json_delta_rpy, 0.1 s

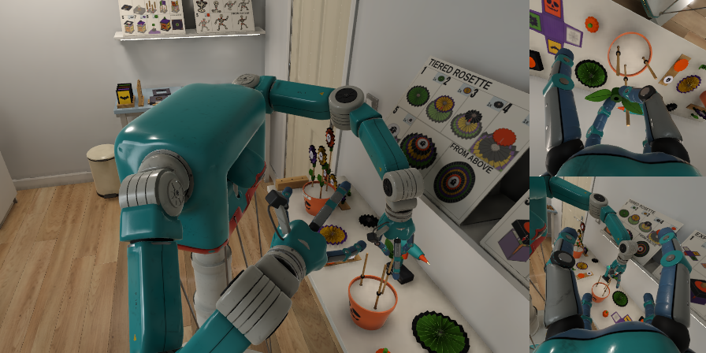R 351 -295 577, 25 96 -7, 89 -26 -37, 126, tips 0 -73 123, 72 0 123, 0 72 123, -72 0 123. L 514 -14 295, 8 8 -99, -99 -11 -9, 10, tips 0 11 123, 76 0 122, 0 -13 123, -84 0 119. Base. Camera 386 -785 953, -23 82 -52, 96 27 1

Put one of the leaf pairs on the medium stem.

{"left": {"position": {"x": -1.0, "y": -1.1, "z": -1.2}, "grip": 0.00}}
